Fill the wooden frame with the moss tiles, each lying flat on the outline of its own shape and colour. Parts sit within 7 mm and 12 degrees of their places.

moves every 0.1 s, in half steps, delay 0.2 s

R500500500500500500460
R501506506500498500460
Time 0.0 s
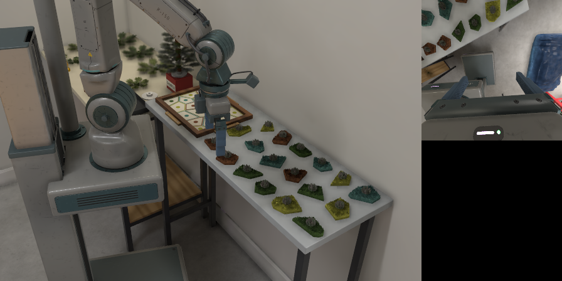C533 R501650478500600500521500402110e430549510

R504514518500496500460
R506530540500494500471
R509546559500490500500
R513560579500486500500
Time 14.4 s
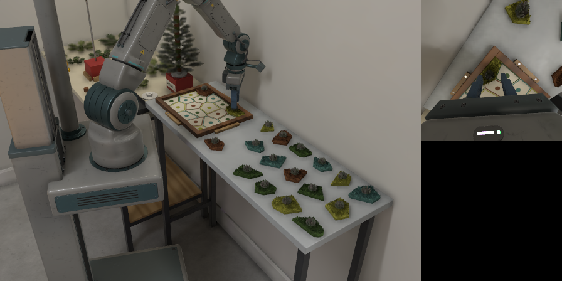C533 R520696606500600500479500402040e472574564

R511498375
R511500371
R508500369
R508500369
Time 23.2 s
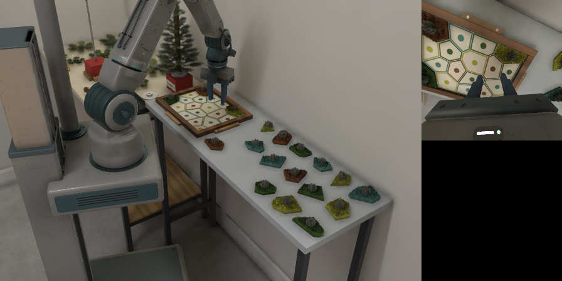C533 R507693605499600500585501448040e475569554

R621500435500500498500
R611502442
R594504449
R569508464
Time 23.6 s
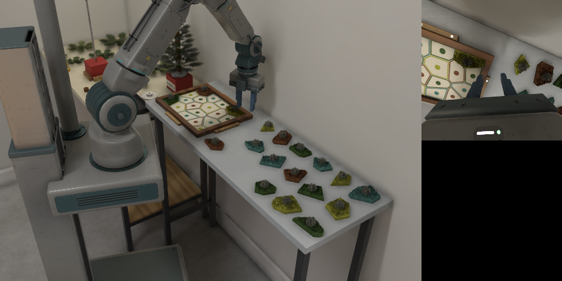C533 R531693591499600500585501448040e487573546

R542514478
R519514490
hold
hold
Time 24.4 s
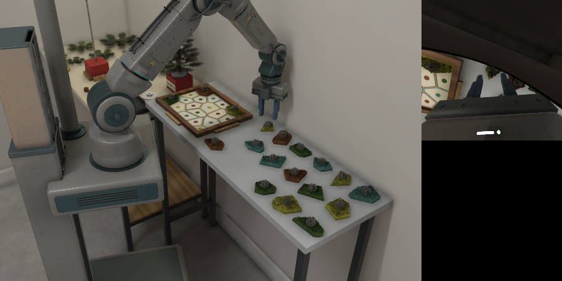C533 R547695583500600500585500448040e495578542

R504540502
R504542502
R500530500
R500514500
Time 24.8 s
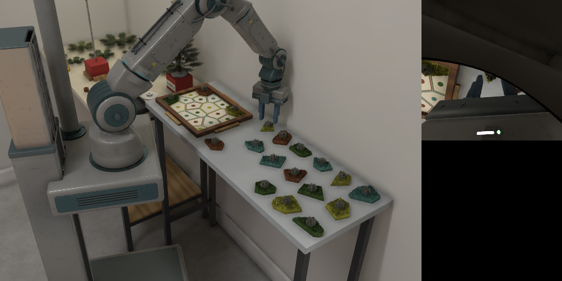C533 R548701583500600500585500448040e497580543

R500506500500500500478
hold
hold
hold
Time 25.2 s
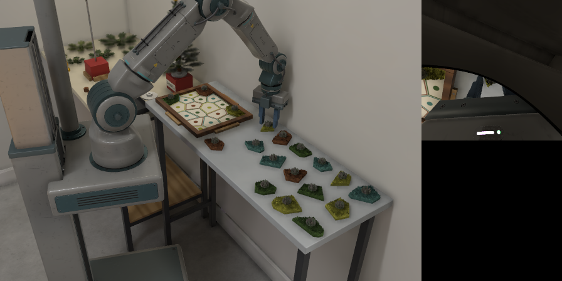C533 R548704583500600500585500448024e498582544

R500498500
R500486500
R498472498
R490452499500502500500
R478440498500506500500
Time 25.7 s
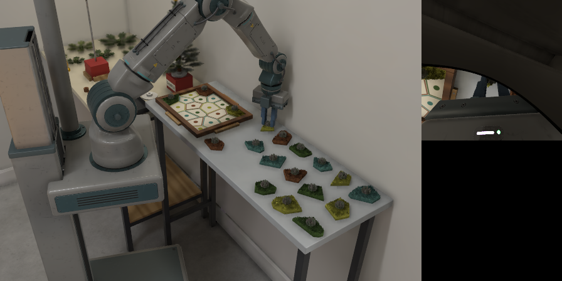C533 R548703583500600500585500448021e498582544

R450444498500516500500
R423462497500530500500
R397482495500550500500
R383494494500566500500
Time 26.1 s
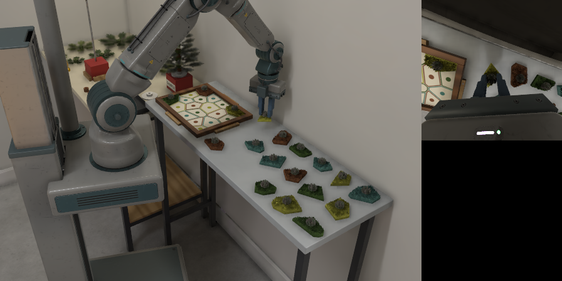C533 R543692583500600500583500444021e491574542

R375498495500576502500
R375500495500580502500
R377500495500578502500
R381500495500572500500
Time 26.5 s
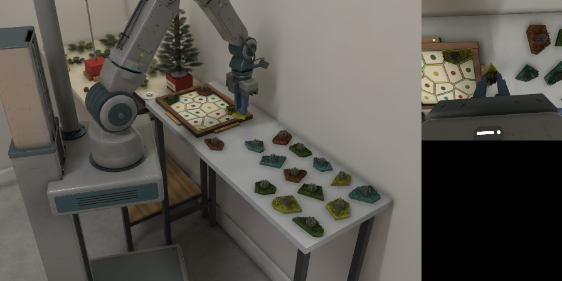C533 R521690582500600500553500415021e476565544

R395504495500554500500
R415508496500534502500
R447512497500516502500
R472514497
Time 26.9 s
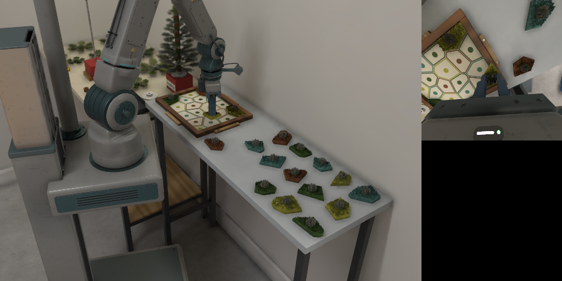C533 R497690581501600500507500400021e461559545

R488510499500502500500
hold
R500500500
hold
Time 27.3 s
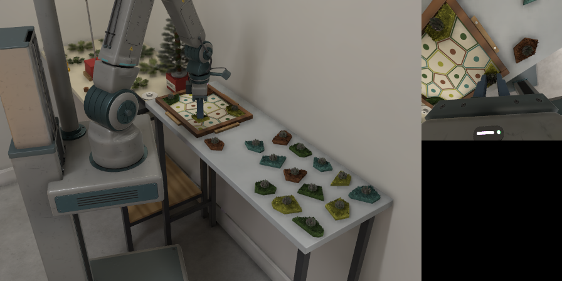C533 R489693581500600500499500400021e459558546

hold
R502518502
R502534502
R502540502498498502500
R500532500
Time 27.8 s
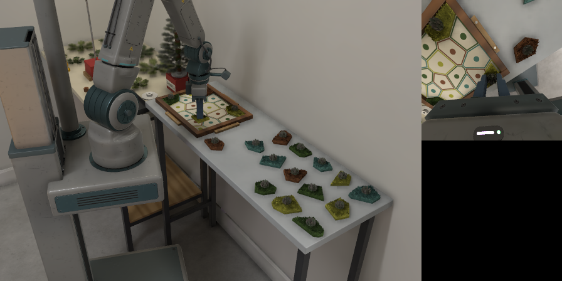C533 R489694581500600500499500400021e459559547

R500524498500500500500
R500520496
hold
R500504498
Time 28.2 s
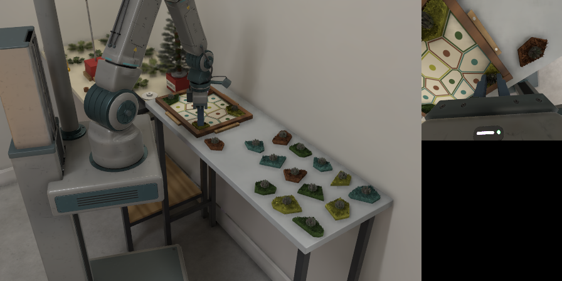C533 R489701581499600500500500400021e464563552

hold
hold
R500500500500500500510
R500496500500500500509
R500484500
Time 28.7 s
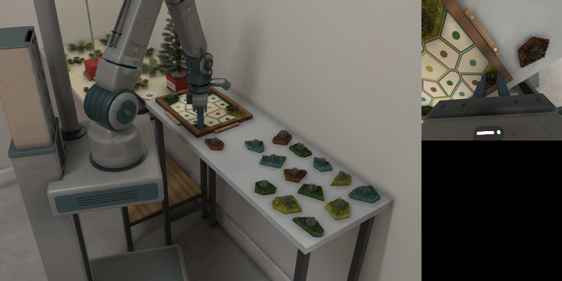C533 R489702581500600500500500400021e464563553

R504470498
R515460491500496500500
R532458481500490500510
R563470464500472500500
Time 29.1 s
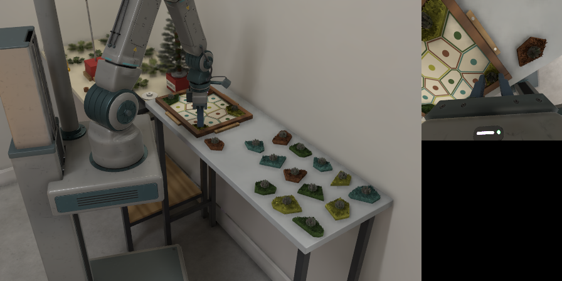C533 R489699581500600500500500400030e463562551

R590484448500452500500
R605496438500432500500
R609498436500422500500
R607500438500418500500
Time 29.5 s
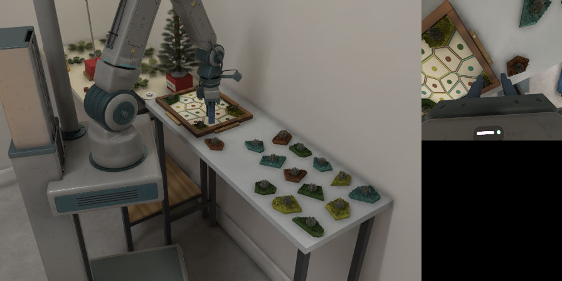C533 R501693574500600500518500402040e466560543

R605500438500422500500
R594504445500440498500
R578506455500460498500
R552512471500478498500
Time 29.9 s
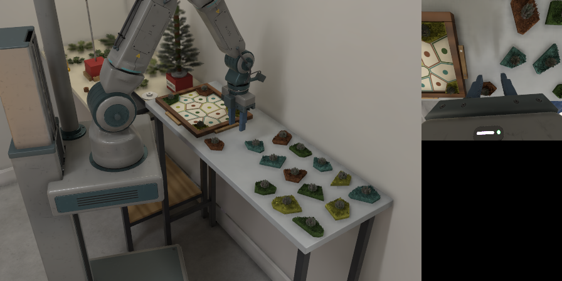C533 R522693561499600500566501425040e478563533

R529516483
R509512493
hold
R500500500
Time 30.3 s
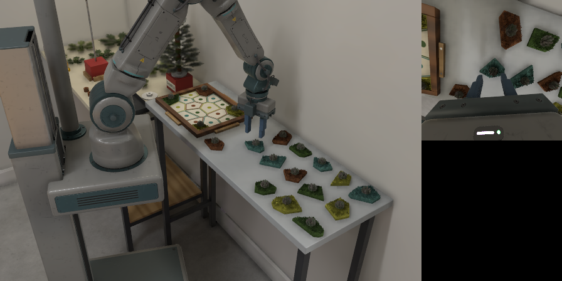C533 R534695554500600500580500439040e486567528

hold
hold
R502520502
R504538502
R504542502
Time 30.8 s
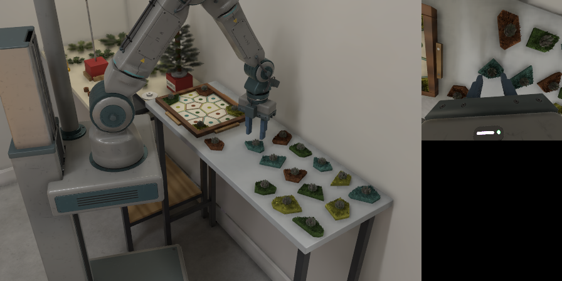C533 R534696554500600500579500439040e486567528

R502530500
R500516500500500500500
R500506500500500500478
R500500500
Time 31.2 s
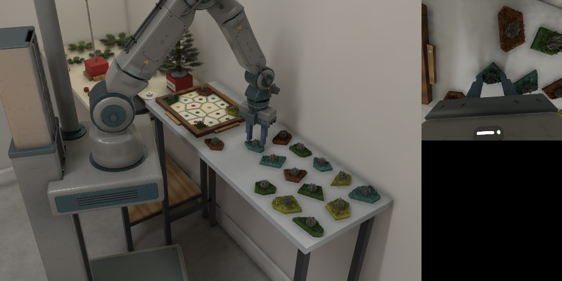C533 R535703554500600500579500439040e491571530

hold
hold
R500498500
R500486500
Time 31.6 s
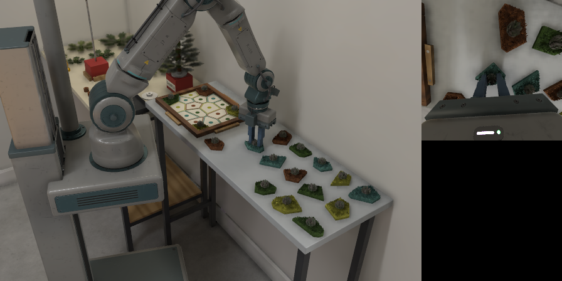C533 R534703554500600500579500439021e491571530

R500472500
R497452508
R490440521500504502500
R478444550500510500500
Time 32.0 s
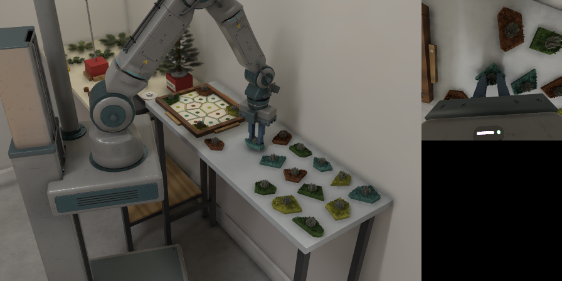C533 R534700554500600500579500439021e490570529

R467462575500518500500
R455482600500532500500
R450494613500542500500
R445500621500548500500
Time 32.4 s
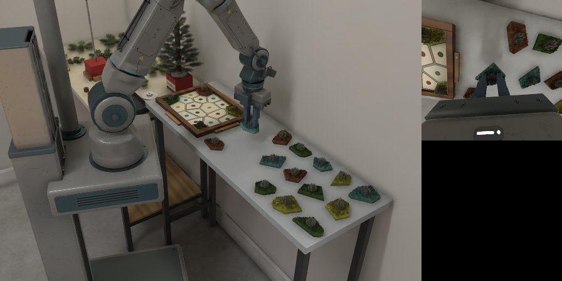C533 R530690566500600500573500432021e482565532

R445500621500550502500
R447500621500550502500
R447500621502550500500
R447500621502548500500
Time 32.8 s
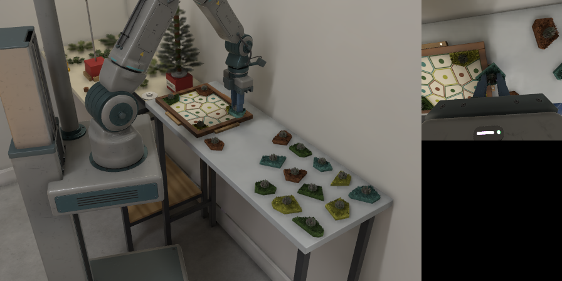C533 R519690590500600500547500412021e477566546

R446498619500548500500
R448500617500548500500
R450502613500544500500
R457504598502532500500
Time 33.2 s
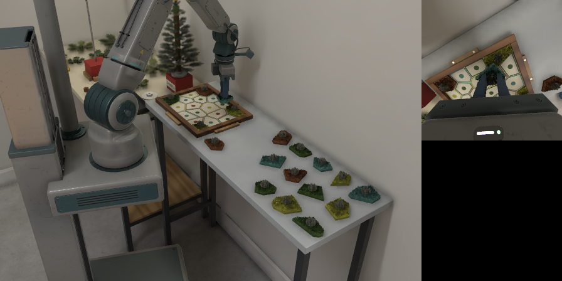C533 R509690614499600500515500401021e471571560

R467508577502520500500
R478512548
R488516525
R497510508
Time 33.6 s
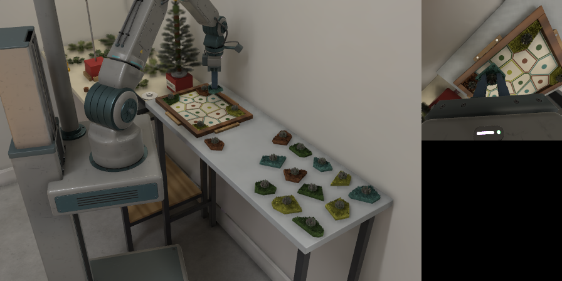C533 R501691633500600500495500400021e466577572

hold
hold
R500500500
hold
R502510500500502500500
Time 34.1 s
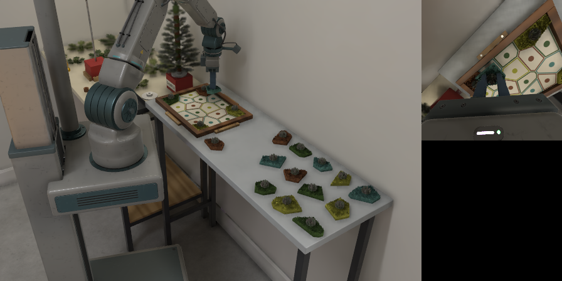C533 R500693635500600500495500400021e465579575

R502524500
R502536500
R502536500
R502530500
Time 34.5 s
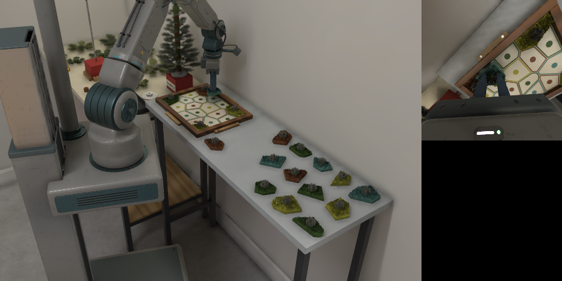C533 R500696635500600500494500400021e466580576

R502522500500500498500
R500516500
hold
R500500500500500500497
